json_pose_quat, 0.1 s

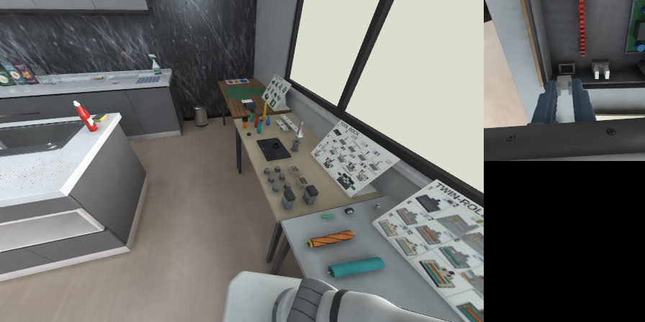R -160 -313 81, -16 5 -99, 34 -93 -11, 17. Base. Camera 7 159 735, 74 9 -66, 12 -99 0
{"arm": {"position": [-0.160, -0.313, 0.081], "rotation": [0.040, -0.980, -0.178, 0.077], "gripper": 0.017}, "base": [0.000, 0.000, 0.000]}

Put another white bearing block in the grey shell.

{"arm": {"position": [-0.159, -0.313, 0.069], "rotation": [0.038, -0.980, -0.178, 0.078], "gripper": 0.009}, "base": [0.000, 0.000, 0.001]}
